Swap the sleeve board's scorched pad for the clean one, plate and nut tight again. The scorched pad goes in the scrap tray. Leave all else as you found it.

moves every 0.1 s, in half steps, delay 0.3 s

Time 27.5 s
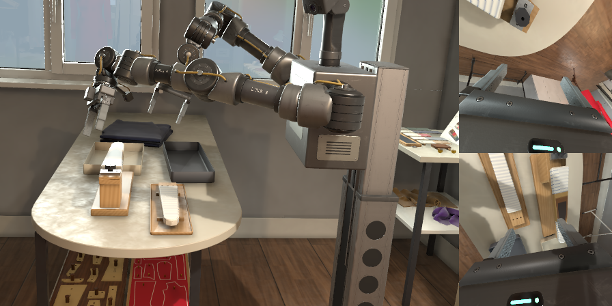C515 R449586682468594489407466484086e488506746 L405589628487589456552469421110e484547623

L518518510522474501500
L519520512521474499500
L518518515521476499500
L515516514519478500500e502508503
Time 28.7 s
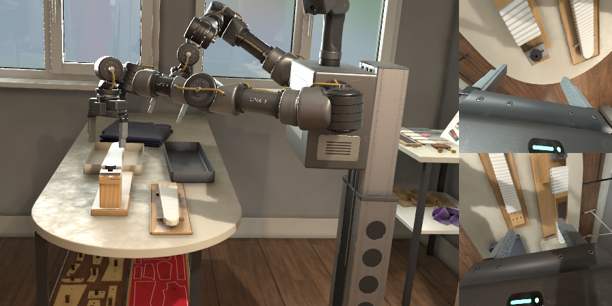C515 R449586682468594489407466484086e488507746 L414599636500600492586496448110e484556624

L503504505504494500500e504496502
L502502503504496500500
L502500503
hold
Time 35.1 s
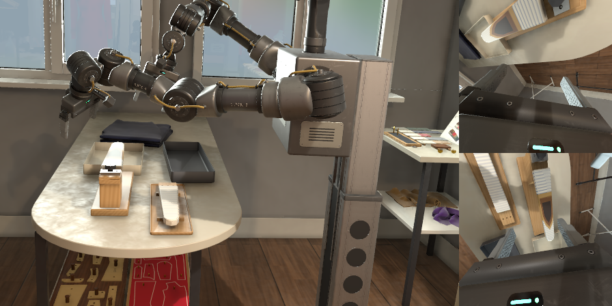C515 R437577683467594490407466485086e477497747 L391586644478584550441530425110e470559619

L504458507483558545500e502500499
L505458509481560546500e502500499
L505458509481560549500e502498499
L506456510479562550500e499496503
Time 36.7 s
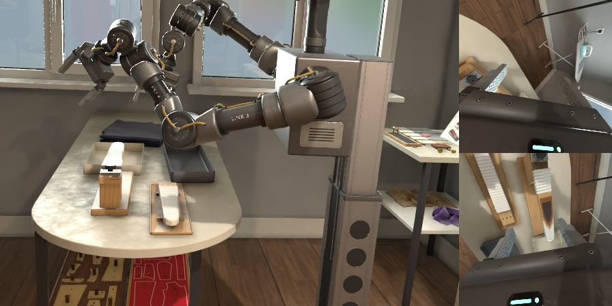C515 R437577683468594490407466485086e477498747 L390556629426566513446430548110e472581603

L490440518514486547500
L488446523520492544500
L489458532519502540500e491468431
L488466561509518539500e489454435
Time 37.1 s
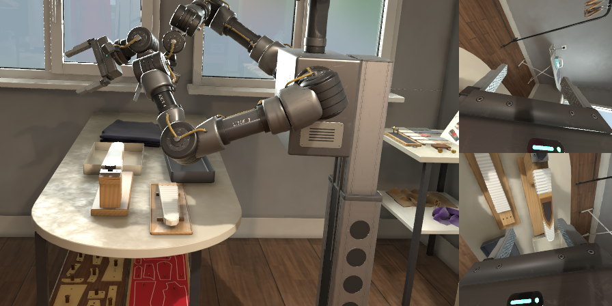C515 R437577683467594490407466485086e477498747 L390544631407537502468416544110e471582589

L484482605482540536500e486442450
L485504642449558531500e483432475
L492526657422566526500e482428501
L501548649412568520500e483426515
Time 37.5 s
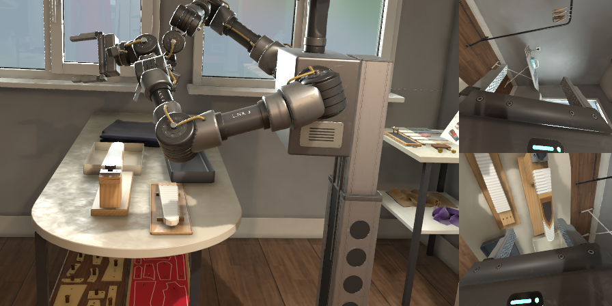C515 R437577682467594490407466485086e477498747 L387537643401511513496410544110e469573576

L511566627409566515500e486426523
L518584599410566510500e487426522
L523594565414562505500e489424521
L525598534420558499500e493426523
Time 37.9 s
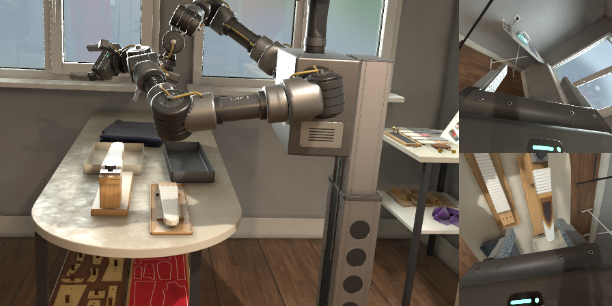C515 R437577683467594490407466485086e477498747 L387546672414514548535449578110e466559578

L526592505426554493500e501422521
L530586480433550489500e501426521
L535578461438546486500e503428521
L540568450441544484500e505434527
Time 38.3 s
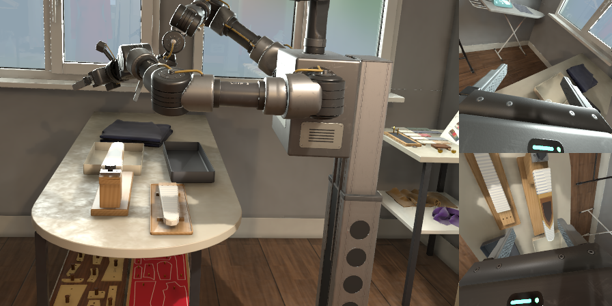C515 R437577683467594490407466485086e477497747 L391565681436545563568494573110e464544582

L545562447444546485500e507438531
L550558451446548488500e511442533
L549554457452548494500e508450537
L542546461456546496500e511458538
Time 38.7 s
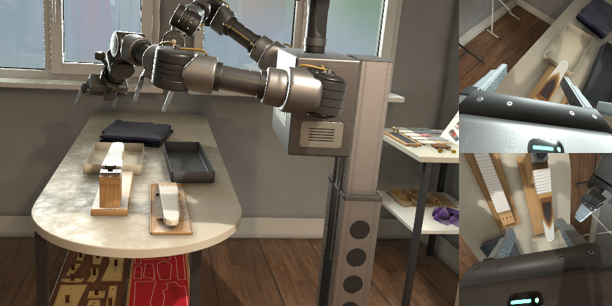C515 R437577683467594490407466485086e477497747 L399579672461574555587512547110e465532587

L537540461460542496500e511464538
L531532455463538497500e512464535
L528524453467536496500
L524518451471534494500
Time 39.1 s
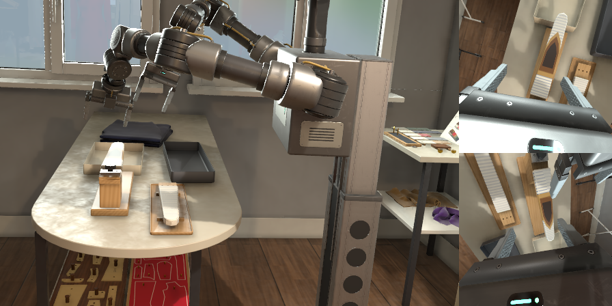C515 R437577683468594490407466485086e477498747 L408589664479590538598518512110e467523593

L521512450473528493500
L517506450475526494500e512474523
L516502453478522495500e512470521
L513498455480520494500
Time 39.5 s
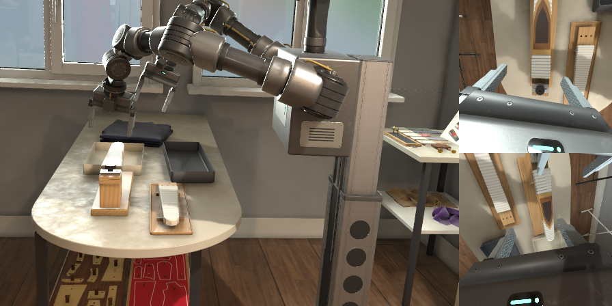C515 R437577683467594490407466485086e477498747 L412593654489597523598515486110e469518598

L511494461482516494500
L509492464485514495500
L508492467488512496500
L508494470490510495500
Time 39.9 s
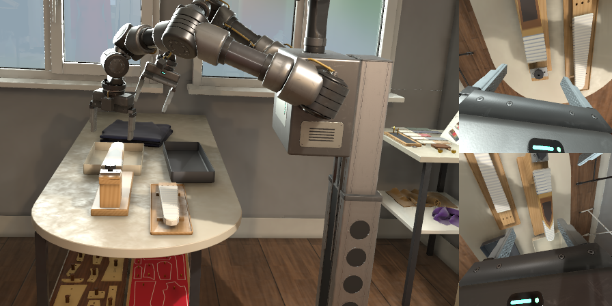C515 R437577683467594490407466485086e477498747 L415593645495599510595508470110e471513602

L506492475491508496500
L505492481492508498500
L503494486493506497500
L503496489
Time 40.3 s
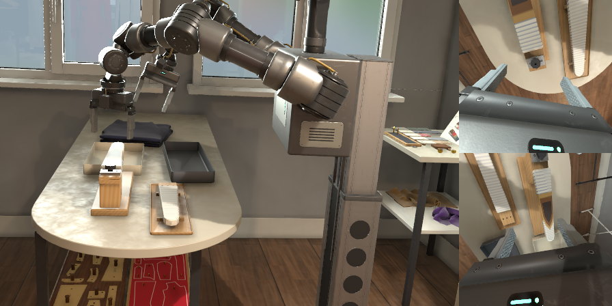C515 R437577683468594490407466485086e477498747 L416592639498600503593503463110e472511604

hold
L500498496
hold
hold
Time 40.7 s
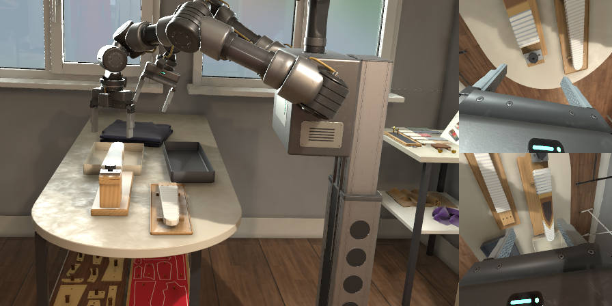C515 R437577683467594490407466485086e477498747 L417591637500600500592500461110e473510605

hold
L499510503500500500487
L498522504500500500464
L496538505
L494546506500498500460
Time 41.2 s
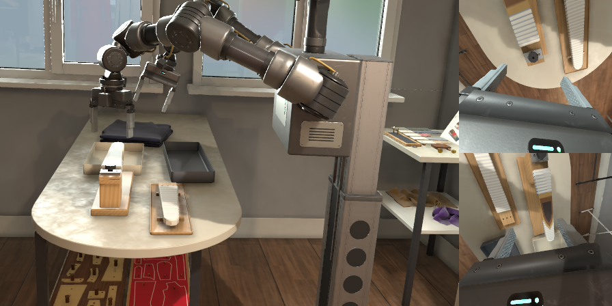C515 R437577683467594490407466485086e477498747 L417591637500600500592500461110e473510605

L496550505500498500468
L495548503
L497548502
L498548501498498501500
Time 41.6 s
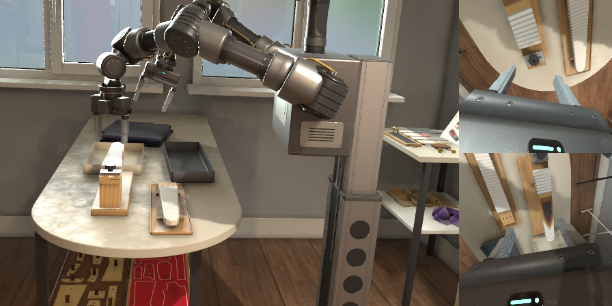C515 R437577683467594490407466485086e477498747 L416597638500600500592500461070e471514606

L499532503
L501514502
hold
hold
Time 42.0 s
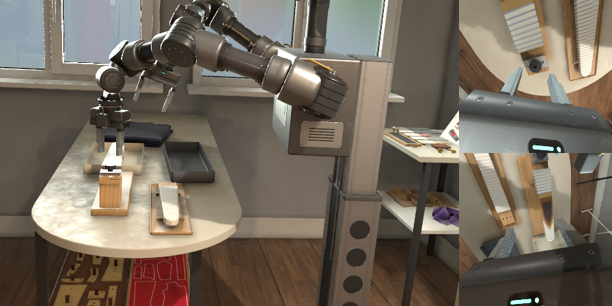C515 R437577683467594490407466485086e477498747 L415608638500600500593500462052e469522607

hold
L500510500500490500496
L500520500500480500492
L501530502500476500500
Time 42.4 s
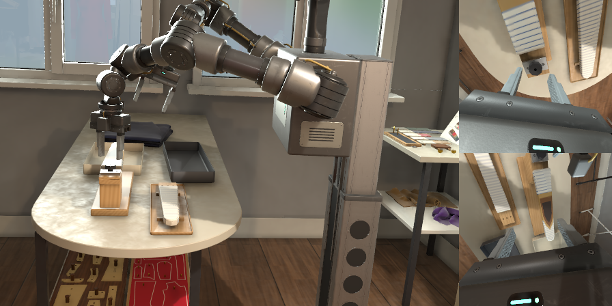C515 R437577683467594490407466485086e477498747 L415609638500600499593500462052e469522607

L500532500500476500500
L502538499500484500500
L502538499
L500526500
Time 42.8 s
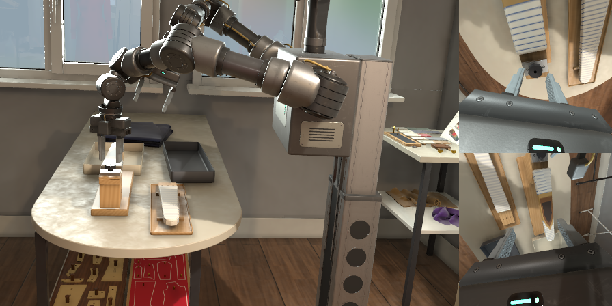C515 R437577683467594490407466485086e477498747 L415612638500600499596500472044e468524607

hold
hold
L500498500500500500474
hold
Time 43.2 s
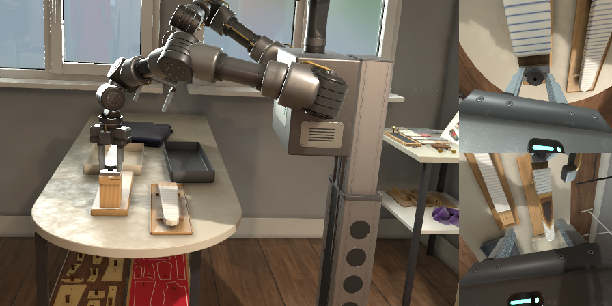C515 R437577683468594490407466485086e477498747 L415619638500600499598500479044e467529607

hold
L502500499
hold
hold
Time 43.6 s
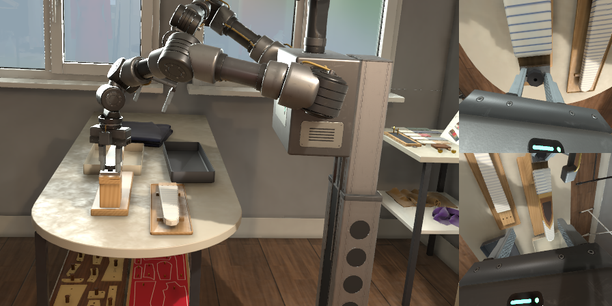C515 R437577683467594490407466485086e477498747 L415619638500600499598500479029e467529607

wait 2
L502500499500454500500
L502500499500406500500
L502500499500378500500
L502500499500378500500
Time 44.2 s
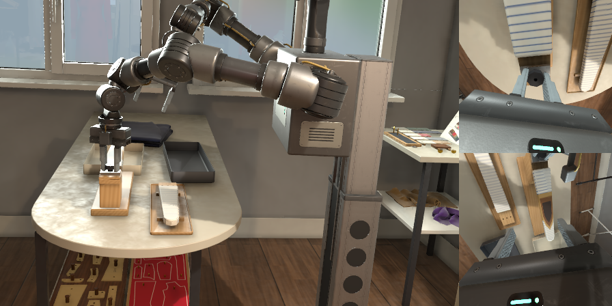C515 R437577683468594490407466485086e477498747 L415619638500600499599500488029e467530607

L502500499500378500500
L502500499500378500500e498508497
L500500500500376500500e499496494
L500500500500378500500
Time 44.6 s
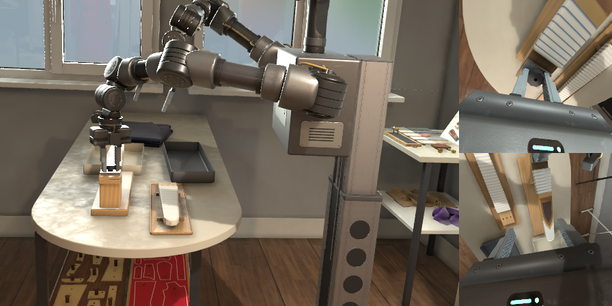C515 R437577683468594490407466485086e477498747 L415619638501600500576500565029e467535607

L500500500500378500500e499502498
L500500500500378500500e499496494
L500500500500376500500e500494496
L501500497500378500500e500500496
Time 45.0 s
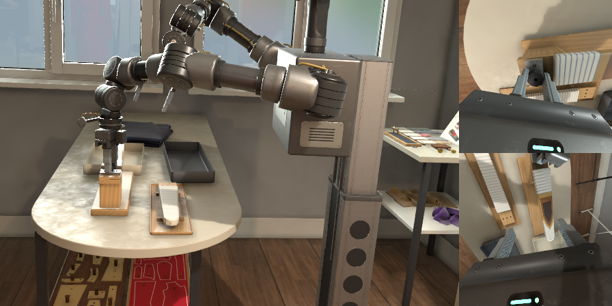C515 R437577683467594490407466485086e477498747 L415619639501600500512500599029e467535607

L501500497500378500500e500498496
L501500497500378500500e500498496
L501500497500378500500e500502500
L501500497498378501500e499504498
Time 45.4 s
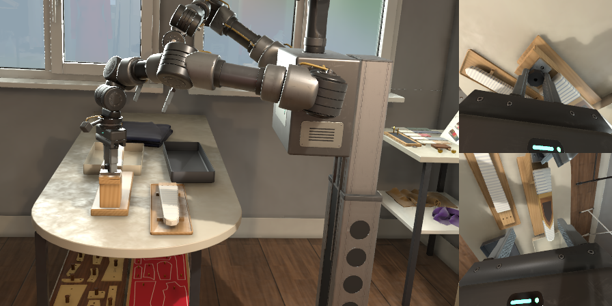C515 R437577683468594490407466485086e477498747 L415619639500600501427500568029e466535606

L501500497500378500500e500498496
L501500497500376500500e501500502
L501500497500378500500e501498502
L501500497500376500500e501496502
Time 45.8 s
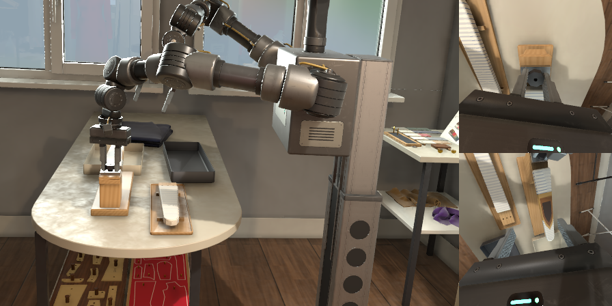C515 R437577683468594490407466485086e477498747 L415619639500600501400500491029e466535606

L502500496500378500500e501498502
L503500498500378500500e500502500
L503500498500378500500e500506500
L503500498500386500510
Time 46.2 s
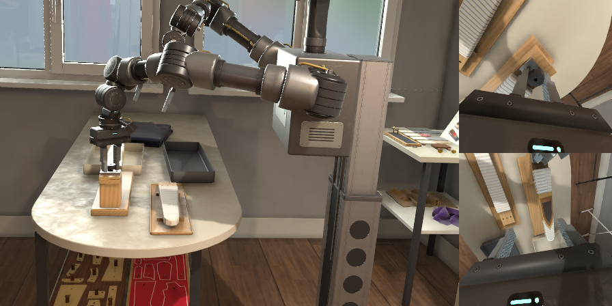C515 R437577683467594490407466485086e477497747 L415619639499600500440500420029e466535606

L503500498500424500500
hold
L502500499500494500500
L501500502500508500500
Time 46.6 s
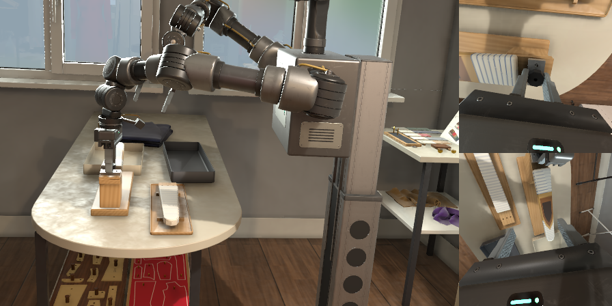C515 R437577683468594490407466485086e477498747 L415619638499600500509500400036e466537606

L499500503500548500500
L499500503500594500500
L500498500500620500500e504470502
L502498499500626500500
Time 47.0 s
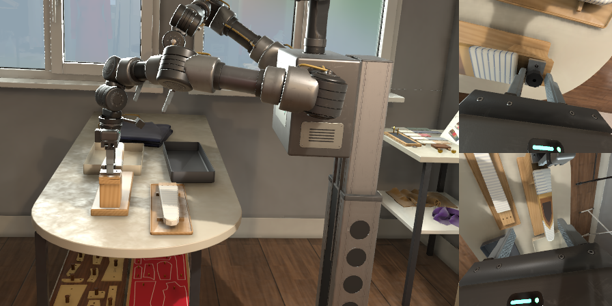C515 R437577683467594490407466485086e477498747 L415619638499600500501500400039e466536606

L502498499500626500500
L500500500500626500500e503484501
L499500498500626500500e501494502
L500500500500626500500e500498500
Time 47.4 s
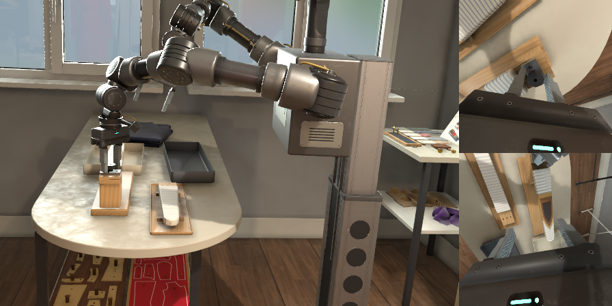C515 R437577683467594490407466485086e477498747 L416619638500600500426500433039e467531605

L500500500500626500500e500500500
L500500500500624500500e500502500
L500500500500626500500e500502500
L500500500500626500500e500500500
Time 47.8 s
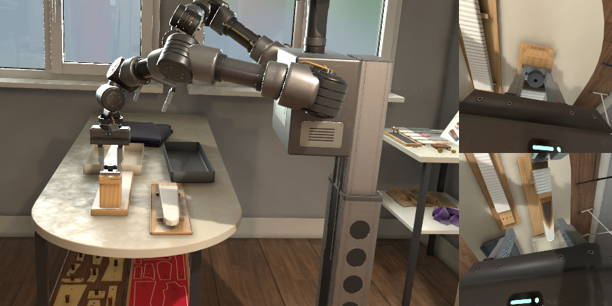C515 R437577683468594490407466485086e477497747 L415619638500600500401500514039e467530606

L500500500500628500500e500500500
L500500500500626500500e501498502
L502500499500626500500e500502500
L502498499500626500500e500500500
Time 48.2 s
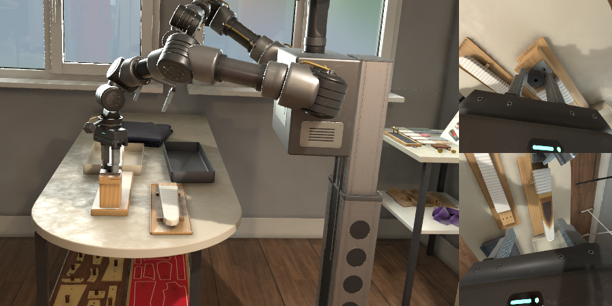C515 R437577683467594490407466485086e477497747 L415619638500600501446500584039e467530606

L500498500500626500500e500500500
L500500500500626500500e500500500
L500500500500626500500e500502500
L500500500500628500500e500500500
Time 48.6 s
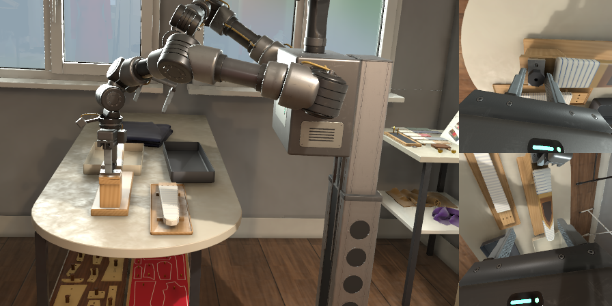C515 R437577683467594490407466485086e477497747 L416619638501600500529500596039e467530606

L500500500500626500500e500502500
L500500500500626500500e501496502
L500500500500626500500e500500500
L500498500500626500500e500498500
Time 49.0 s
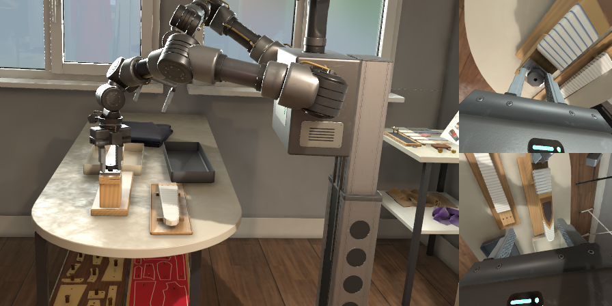C515 R437577683467594490407466485086e477497747 L415619638500600500592500540039e467530607

L500500500500626500500
L500500500500620500480
L500500500500578500500
L502498499
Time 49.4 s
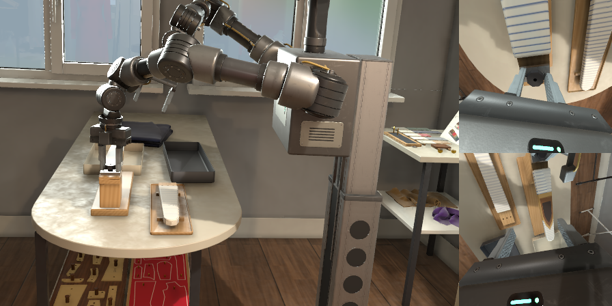C515 R437577683467594490407466485086e477497747 L415619638500600500590500456039e467529607

L502498499500506500500
hold
hold
L502498499500452500500
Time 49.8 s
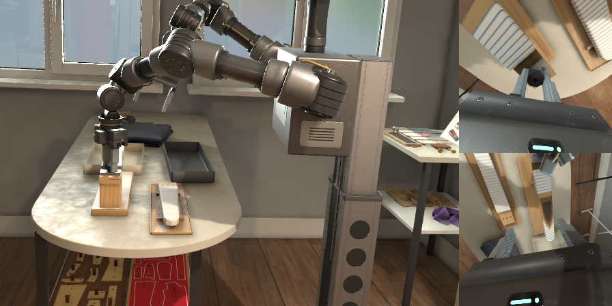C515 R437577683468594490407466485086e477497747 L415619638500600500569500427029e468527607

L502498499500404500500
L502498499500378500500
L502498499500374500500
L502498499500374500500
L502498499500376500500
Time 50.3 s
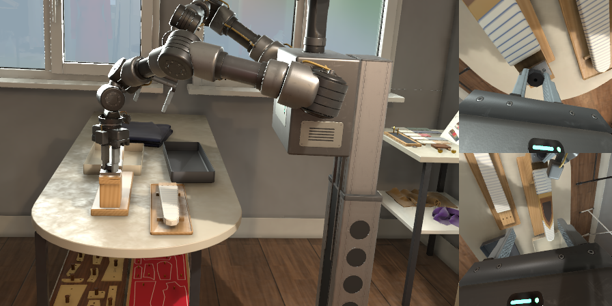C515 R437577683468594490407466485086e477497747 L415619638500600499592500460029e467530607

L502498499500376500500e498516501
L500498500500376500500e499504498
L500498500500376500500e500498500
L500498500500376500500e499498494
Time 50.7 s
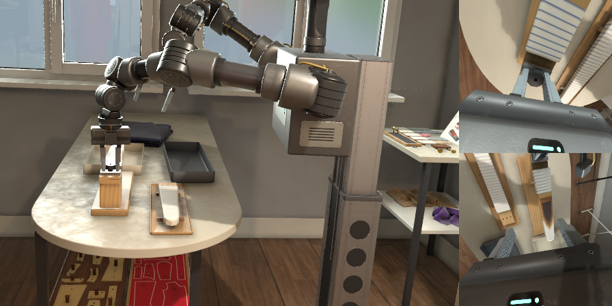C515 R437577683468594490407466485086e477497747 L415619638500600500590500543029e467535607

L500498500500376500500e499498494
L500498500500376500500
L500498500500376500500e499502498
L499498498500376500500e500494496
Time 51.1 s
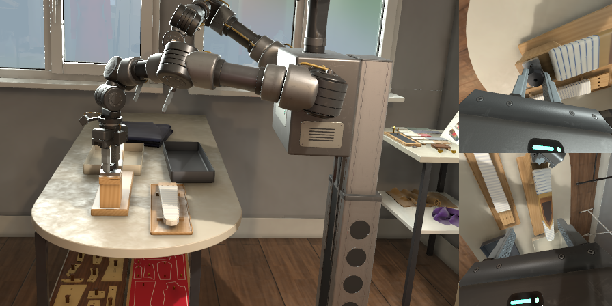C515 R437577683467594490407466485086e477498747 L415619638501600500526500596029e467535607

L499498498500376500500e500494496
L501498497498376501500e500498496
L501498497498374501500e500496496
L501498497500374500500e500498496
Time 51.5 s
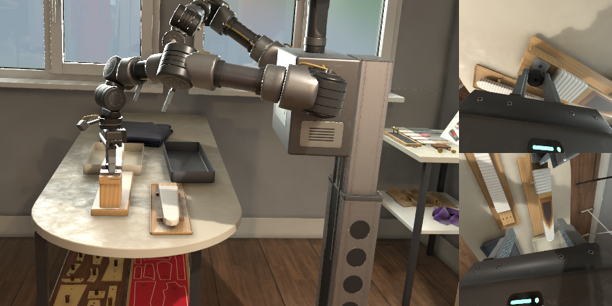C515 R437577683467594490407466485086e477498747 L415619639501600501445500583029e466535606

L501498497500376500500e500500500
L501498497500376500500e500500500
L501498497500376500500e500500500
L501498497500376500500e501498502
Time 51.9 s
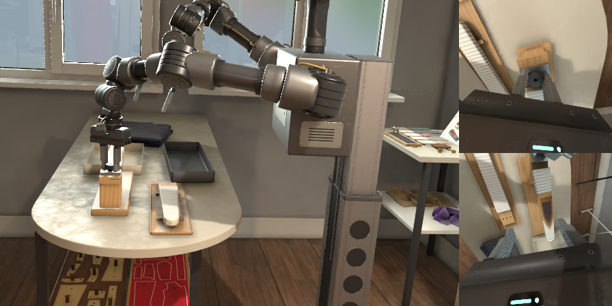C515 R437577683468594490407466485086e477498747 L415619639500600501401500513029e466535605

L501498497500374500500e501498502
L502498499500374500500e501500506
L502498499500376500500e501500506
L502498499500384500510
